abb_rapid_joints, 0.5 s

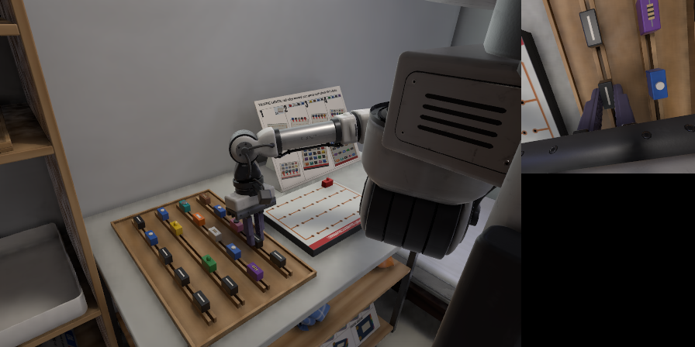R joints 67 91 -101 124 -86 87 -123, 588 -34 37, -20 0 -98, -1 100 0, 17. Torso joints 601. Base. Camera 96 345 522, 70 -56 -45, -61 -79 2
MoveAbsJ [66.6,90.6,-101.0,124.4,-86.2,86.6,-123.2], vmax, fine, tool0;
g_MoveTo 16.8;
Set_torso [601.1];
Set_base [0.0,0.0,0.0];

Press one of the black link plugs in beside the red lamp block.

MoveAbsJ [69.3,94.5,-94.2,124.2,-78.8,89.8,-122.2], vmax, fine, tool0;
g_MoveTo 0.0;
Set_base [-0.2,-0.2,0.0];
